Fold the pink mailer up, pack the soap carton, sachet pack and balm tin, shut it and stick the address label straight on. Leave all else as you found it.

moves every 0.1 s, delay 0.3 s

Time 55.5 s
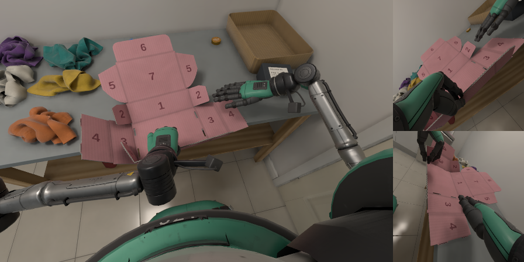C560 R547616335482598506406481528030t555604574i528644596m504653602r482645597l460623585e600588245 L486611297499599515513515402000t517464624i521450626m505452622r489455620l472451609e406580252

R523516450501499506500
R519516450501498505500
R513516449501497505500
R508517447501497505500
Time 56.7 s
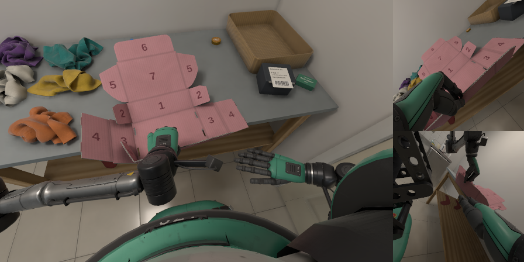C560 R551635283461591512412459525029t555604574i527644597m504653602r482645597l460623585e584581195 L486611297499599515513515402000t516464624i520450626m505452622r489455620l472451609e406580252

R500500500
hold
R498499502500499500500 L498500500500501500500
R496499505500497500500 L495500499500503500500
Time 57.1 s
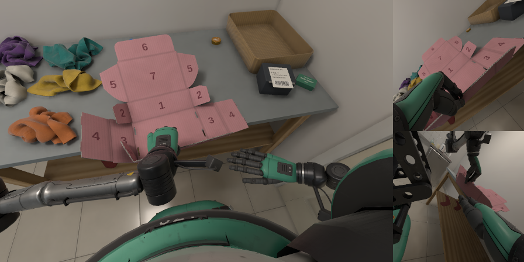C560 R550635283461591512412459525029t555604574i527644597m504653602r482645597l460623585e584581195 L486611297499599515513515402000t516464624i520450626m505452622r489455620l472451609e406580252

R494498506500495500500 L492501498499505500500
R493498506500495500500 L490501497499506500500
R493498507500495500500 L490500497500505500500e484488494
R493498507500495500500 L491500497500505500500
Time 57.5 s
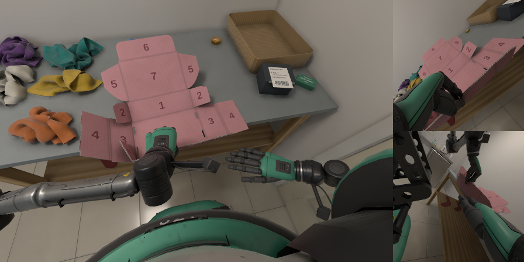C560 R548635285460591510411459522029t555604574i527644597m504653602r482645597l460623585e585583198 L484611297499599514509514401000t516463624i520450626m505452622r489455620l472451609e403578251

R495498505 L493500498500504500500
R498499502500499500500
hold
hold
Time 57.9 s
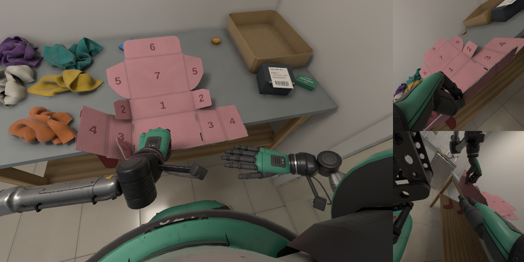C560 R545634287460591507410459516029t555604574i527644597m504653602r482645597l460623585e587585202 L481611295500599515502515401000t516464624i520450626m505452622r488454620l472451609e397574248

R500493514499499498500
R500486528499498496500
R499483535499497495500
R496483535499495495500
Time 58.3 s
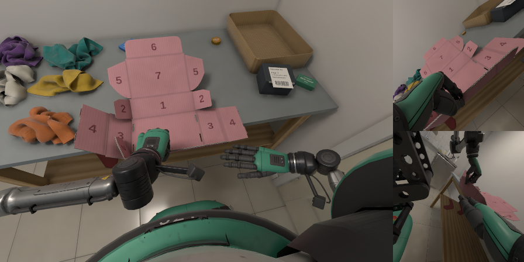C560 R545633290461592507409460515029t555604574i527644597m504653602r482645597l460623585e588585205 L481611296500599515502515401000t516464624i520450626m505452622r488454620l472451609e397574248

R490484536500492494500
R483485535500489494500
R478488531500486496500r498501499
R474492526500484498500r499500499
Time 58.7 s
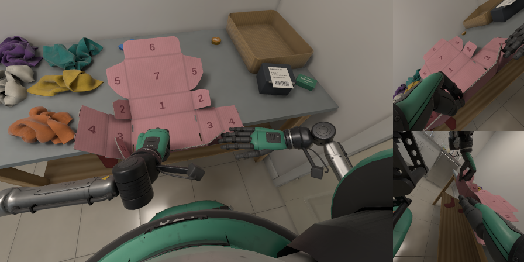C560 R544626304469595503405469508029t555604574i527644597m504653602r483645598l460623585e595589223 L480611296500599515502515401000t516463624i520450626m505452622r488454620l472451609e396574248

R470495518500484500500e488506546 Li498520490m500501500
R470497511500485500500m499501499
R480499505500491500500
R496500501m499502498
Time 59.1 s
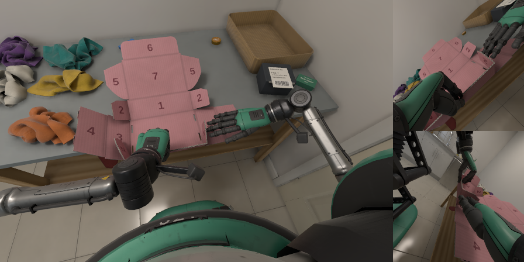C560 R533623315473596495405473486029t555604574i527644597m505652603r482645597l460623585e594592246 L480611295500599515502515401000t516464624i521450626m505452622r488455620l472451609e396574247

R521502499500505502500
R542503498500511503500
R551506497500513502500
R551507497500513502500m501499501
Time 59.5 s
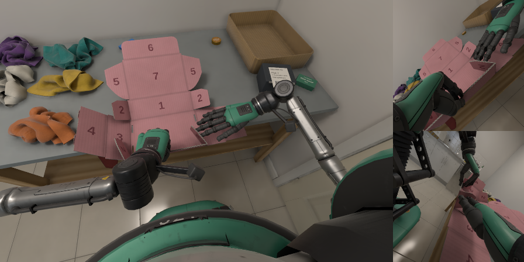C560 R532623316473596494406472481030t555604574i527644597m503654601r482645597l460623585e594592250 L481611295500599515502515401000t516464624i522450625m505452622r488455620l472451609e397574247

R549510496501514504500
R548513495501515505500
R547515494500515505500
R544517493500515506500
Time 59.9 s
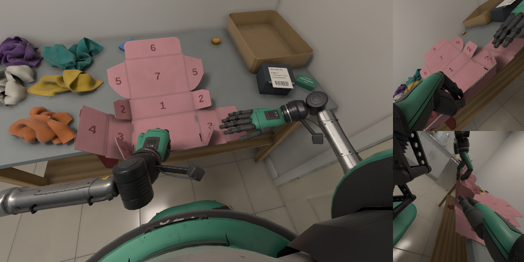C560 R553626315467594500406467500030t555604574i527644597m504654602r482645597l460623585e599589237 L481611295500599515502515401000t516464624i522450625m505452622r488455620l472451609e397574248

R539524493501514507500
R531531494501512507500
R513539495501507507500
R493542496502502506500
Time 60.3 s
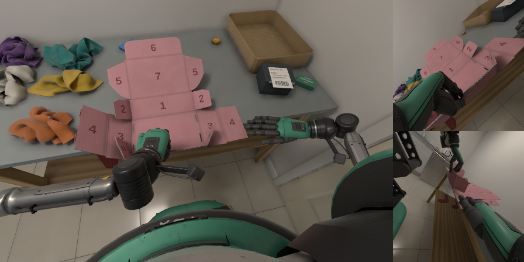C560 R572634313458590510412457520030t555604574i527644597m504653602r482645597l460623585e597589228 L481611295500599515502515401000t516464624i522450625m505452622r488455620l472451609e397574248

R471528496502498504500
R459510496501497503500
R471501498501498502500
R490499499
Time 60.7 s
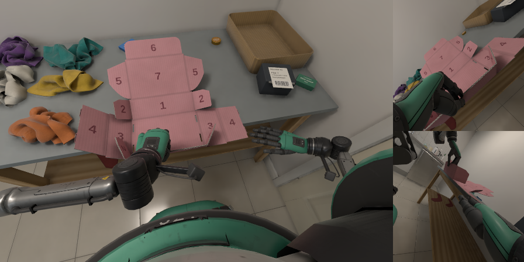C560 R570649311450586514418448524030t555604574i527644597m504653602r482645597l460623585e591593229 L480611295500599515502515401000t516464624i522450625m505452622r488455620l472451609e396574247

R499499500
hold
R500497501 Lt499477491
R499483503499499499500
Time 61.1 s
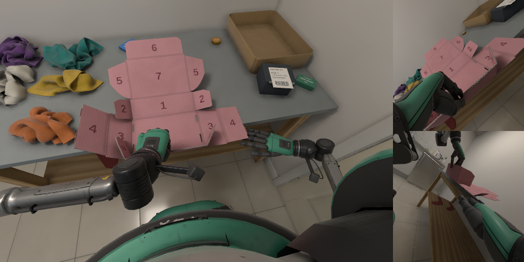C560 R562649311449585514418447522030t555604574i527644597m504653602r482645597l460623585e588594227 L481611295500599515502515401000t516464624i522450625m505452622r488455620l472451609e397574248

R497468506499497497500
R495460509499495495500
R492459511499493495500
R485464512499491495500
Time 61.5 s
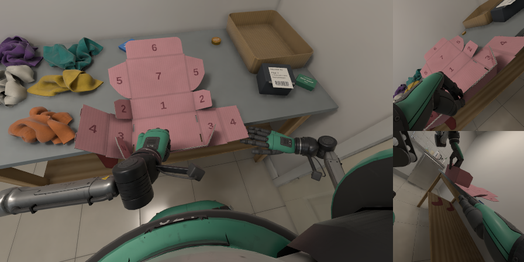C560 R562642312450586512417449520030t555604574i527644597m505653602r482645597l460623585e590593227 L481611295500599515502515401000t516464624i522451625m505452622r488455620l472451609e397574248

R477469512499490496500
R473472512500490496500
R471474511500489496500m500502498
R469477510500489496500m500502497
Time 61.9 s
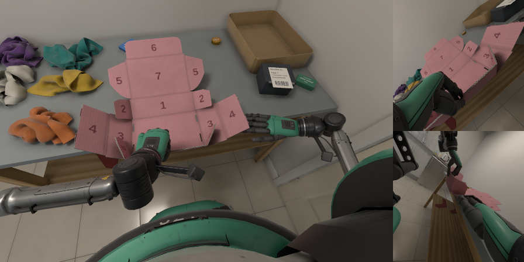C560 R556627316456590505411456510029t555604574i527643597m505652604r482645597l460623585e595591233 L480611295500599515502515401000t516464624i522451625m505452622r488455620l472451609e396574248

R467481508500489495500m500503497
R464485506500490495500
R463488505501491495500m499502498
R463493503501493496500m499500500
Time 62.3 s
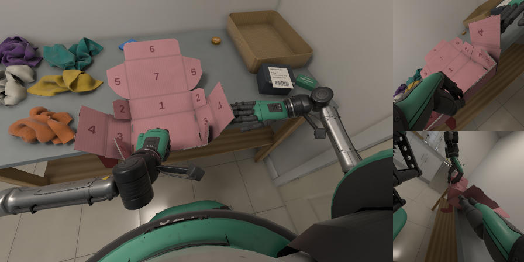C560 R543617320463593498407463495029t555604574i527643597m505653602r482645597l460623585e596591245 L480612295500599515502515401000t516464624i522451625m505452622r488455620l472451609e397574248

R465497501501496497500m499499500
R478499500m498500499
R494498501500500499500
R511491504500501499500m499502497
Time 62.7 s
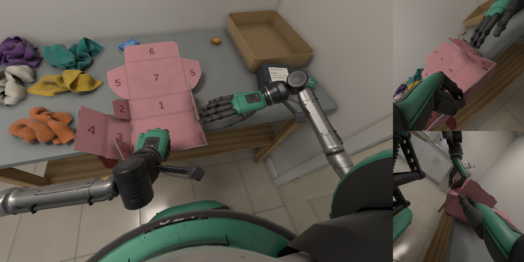C560 R528614322469595495406469485030t555604574i527643597m505654602r482645597l460623585e593591255 L480612295500599515502515401000t516465624i522451625m505452622r488455620l472451609e397574247

R524482509500502498500
R530478511500502498500m500501499
R530476511500502498500m500502498
R527474508500502498500
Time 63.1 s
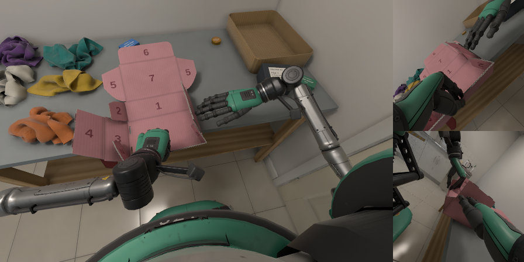C560 R531610324471595495406470486030t555604574i527643597m504653601r482645597l460623585e594590257 L480612295500599515502515401000t516465624i522451625m505453622r488455620l472451609e397574248

R524471505500502499500m501500500
R522468503500503500500e508493505
R519469502500503500500e506493505
R511481501m500499501
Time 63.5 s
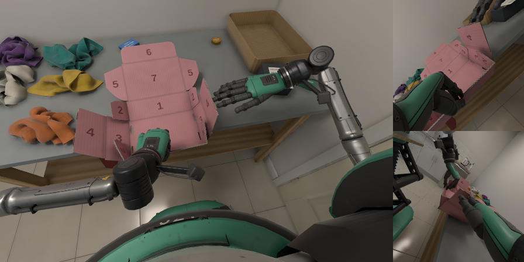C560 R542599327472596496405472489030t555604574i527643597m504655600r482645597l460623585e599585260 L481612295500599515502515401000t516465624i522451625m505453622r488455620l472451609e397574248

hold
hold
Rm500500501
Rt501500500l500501499
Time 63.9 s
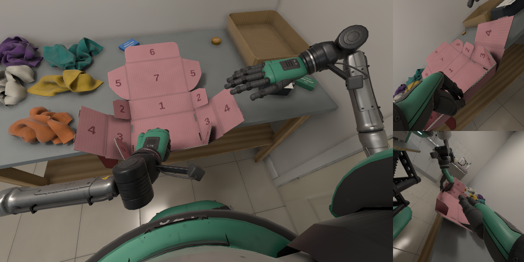C560 R548590328472596497404472491030t555604574i527643597m504654601r482645597l460623585e601583261 L481612295500599515502515401000t516465624i522451625m505452622r488455620l472451609e397574248

Rt514491503i499498502m500499502r501500501 Lm500502499
Rt530464517i497494505m500495503r501498502l501501499
Rt523430533i496489508m500485506r503496503l503501499
Rt489403539i496489508m500480505r504490506l506501499
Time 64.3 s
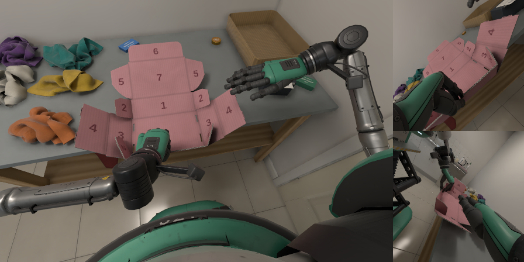C560 R548591328472596497404472491031t558602575i526643597m504654602r482645597l460624585e601583261 L481612295500599515502515401000t516464624i522451625m505452622r488455620l472451609e397574248

Rt443398521m500487501r504491504l508501499
Rt439426501
Rt455459489m500497499r501496501
Rt480484490
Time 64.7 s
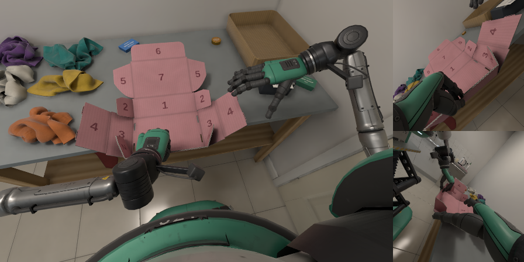C560 R548591328472596497404472491096t561505618i522631606m504634609r486635603l466624584e601583261 L481612295500599515502515401000t516465624i522451625m505452622r488455620l472451609e397574248

Rt494494495
R500500501499501500500t495498497r500499500 L500500500499501500500
R500504508493507503500t499499499 L501502501497501501500
R499509516486514507500t499500499 L501504502496500501500
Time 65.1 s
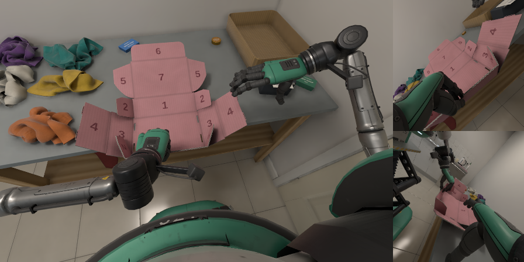C560 R548591328472596497404472491096t517464607i522630607m505631608r487632604l469625583e601583261 L481612295500599515502515401000t516465624i522451625m505452622r488454620l472451609e397574248

R498511520483517508500 L501506502495500502500
R496510520483517508500 L501506503495500502500
R495508520483517508500 L502506503495500502500
R494507520483518508500 L502506502495500502500
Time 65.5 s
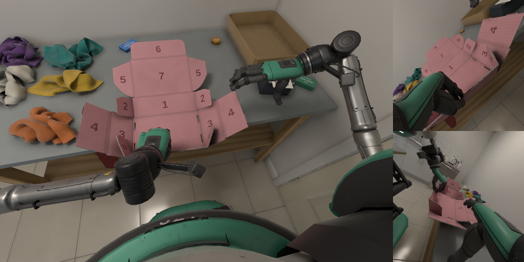C560 R547594333463592486407465513096t515464606i522630607m505631608r487631604l469625583e598585263 L481613296499600510501510400000t516465624i522451625m505453622r488455620l472451609e398574249

R493505520483518508500 L501506502495500501500
R493504520483517508500 L501505502495500501500
R492504520483517508500 L501504501496500501500
R490503521483517508500
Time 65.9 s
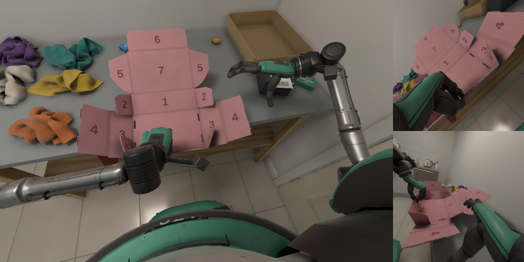C560 R543596341447581475420462546096t515464606i522630607m505631608r487631604l469625583e594587265 L481615297496600503502503400000t516465624i522451625m505453622r488455620l472451609e400575251

R490501522483518508500
R489500523483518508500
R488500524483517508500 Lt500475490
R485502523483516508500
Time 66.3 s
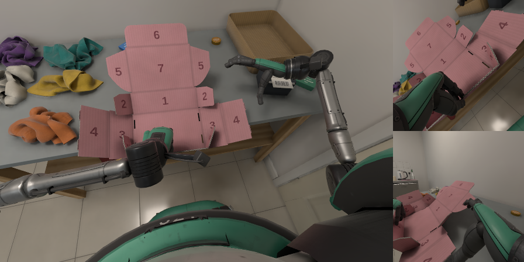C560 R539597350431566471439470574096t515464606i522630607m505631608r487631604l469625583e589589267 L481616297496600500502501400000t515465624i522451625m505453622r488455620l472451609e401575252

R480513516485510506500
R475525506488503505500
R474532496493495503500
R476535487498490500500
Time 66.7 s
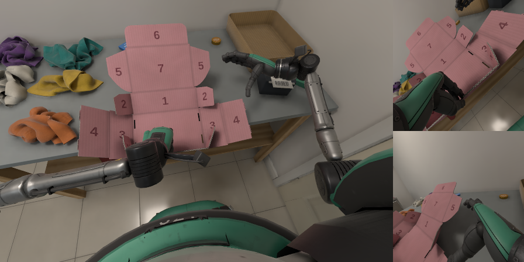C560 R532598360418551472460485590096t515464606i522630607m505631608r487631604l469625583e584591269 L481616297496600501502501400000t516465624i522451625m505452622r488455620l472451609e401575252

R476528483501490500500
R475521482501491500500
R474515481500492499500
R473511482500493499500
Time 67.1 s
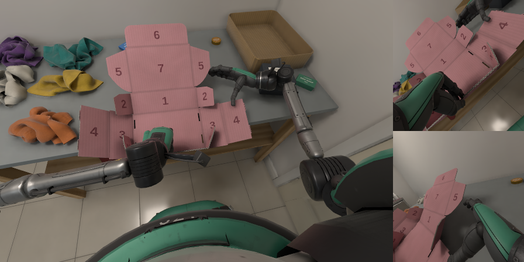C560 R521612355421546460450489586096t515464606i522630607m505631608r487631604l469625583e578593271 L481616297496600500502501400000t515465624i522451625m505452622r488455620l472451609e401575252

R473510482500494500500
R476510484500495500500
R485506490500496500500
R495502496
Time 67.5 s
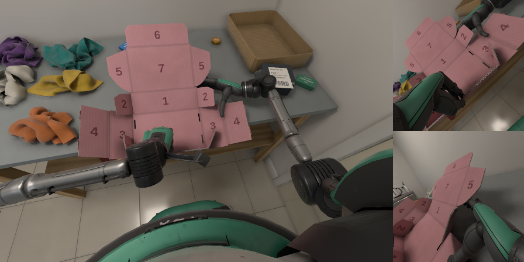C560 R509617347426547452441490580096t515464606i521630607m505631608r487631604l469625583e573595269 L481616297496600500502500400000t516465624i522451625m505452622r488455620l472451609e401575252

hold
hold
R502499514504498497500 L500499499
R503498528508496494500 L500496499
R502497534509495494500 L500495499
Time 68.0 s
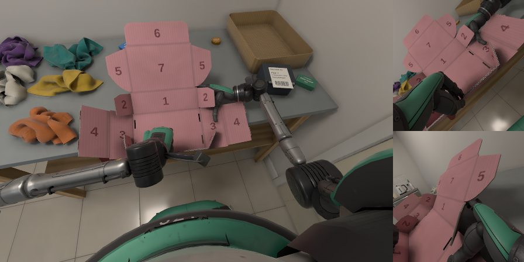C560 R506619344428547449438490578096t515464606i521630607m505631608r487631604l469625583e572595269 L481616297496600500502500400000t515465624i522451625m505452622r488455620l472451609e401575252

R501500532509494495500 L500495498
R500503526511495497500t499500501 L500494498
R500505519511496499500 L500494498
R500504510507498500500t498500500
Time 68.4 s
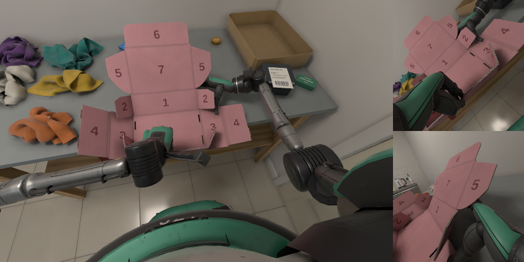C560 R507619355435557450433486573096t516464606i521630607m505631608r487631604l469625583e568588283 L481614296496600500502500400000t515465624i522451625m505452622r488455620l472451609e401575252

R500501503
Rt500500499 Lt501476490m500503499
hold
hold
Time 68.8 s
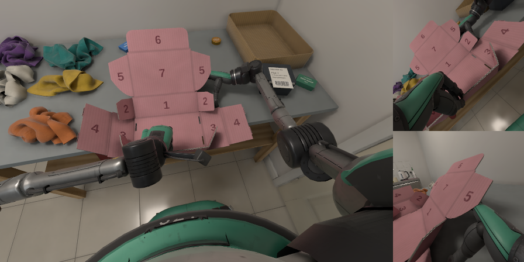C560 R507621362438563454429479567096t515464607i521630607m505631608r487631604l469625583e565584288 L482612296496600500502500400000t515465624i522451625m505453622r488455620l472451609e401575252

hold
L501499497504500501500
R500500499 L501499495509500502500
R501500495499500501500 L501500493511501502500
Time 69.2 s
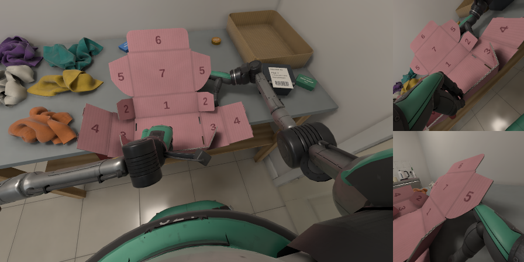C560 R507621362438564455429479567096t515464606i521630607m505631608r487631604l469625583e566584288 L482612296496600500502500400000t515465624i522451625m504453622r488455620l472451609e401575252

R503500490498500502500 L501500493511500501500
R503500488497500502500 L501500493510500501500
R503500486497501503500 L501500494509500502500t502476490i497518491m500503497e500501499
R505501479494503506500 L501500497506500501500e500500501
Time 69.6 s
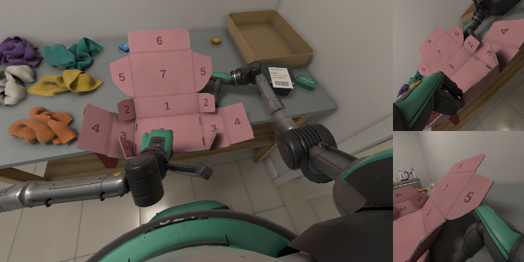C560 R507621360437562454430479568096t515464606i521630607m505631608r487631604l469625583e566586286 L482612294493599515502515401000t515465624i522452625m504453623r488454620l472451609e401576250

R507501470490505509500
R507500466488507510500
R505498468489507510500
R503499479493505507500
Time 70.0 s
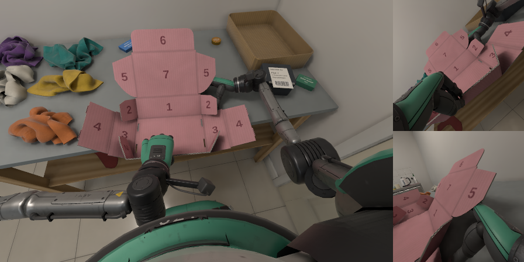C560 R509621351430552451434480573096t515464606i521630607m505631608r487631604l469625583e570592276 L482612293492597524502524403000t515465624i521452625m504452622r488454620l472451609e401577250

hold
Li498516492m501504498r500502499
Rt501500501
hold
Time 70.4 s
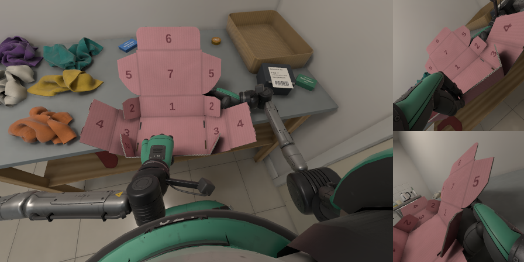C560 R511620342422540452442482579096t514464606i521630607m505631608r487631604l469625583e572597265 L482612293492597524502524403000t515465624i521453625m504452622r488453621l472451609e401577250

Rt502499500 Le502510489
Ri499499500 Le505519477
Le507522471
Lr501503498e508520471
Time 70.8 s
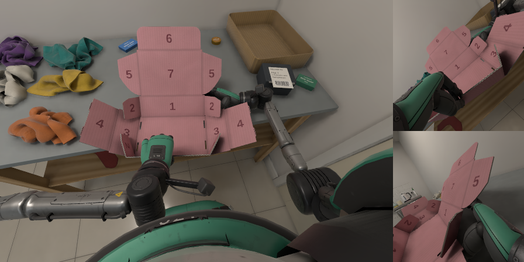C560 R510620342422539452442482579096t515464607i521630607m505631608r487631604l469625583e572597265 L482612293492597524502524403000t515465624i521453625m504452622r488453621l472451609e401578248

Rt499500500i500500499 Le510519470
Le512519469
Le514518469
L500500499e516516469
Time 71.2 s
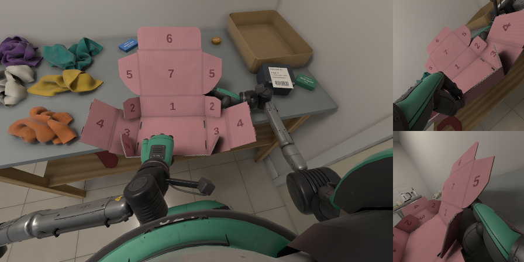C560 R510620342422539451442482579096t516463606i520629607m505631608r487631604l469625583e572597265 L482612293492597523502524403000t515465624i521453625m504452622r488453620l472451609e405587236

Ri501501500 Le518515468
Le520513468
Rt500501500 Le522512467
R500499501i500500501 L500501500502500501500e520508470
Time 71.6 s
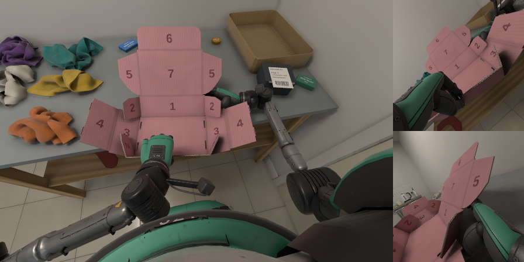C560 R510620342422539452442482579096t514463606i521629606m505631608r487631604l469625583e572597265 L482612293493597523502524403000t515465624i521453625m504452622r488453620l472451609e411594222

R500499503 L500501499506500501500e507502478
R500499505t501500500 L500501499509500501500
R500500506 L500502498511500501500
R501499507 L500502498511500501500t504476490i498515493
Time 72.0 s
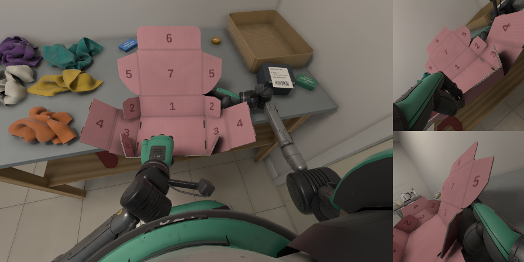C560 R510620342422539452442482579096t515464606i521630607m505631608r487631604l469625583e572597266 L482612293492596527502527404000t515465624i521452625m504452622r488453620l472451609e418597210

R501499507 L500502499511500500500e495495486
R502497506i500499500 L500502499509500500500
R503493503501501501500 L500501499505500500500
R504489502501503501500 L500500500502500500500
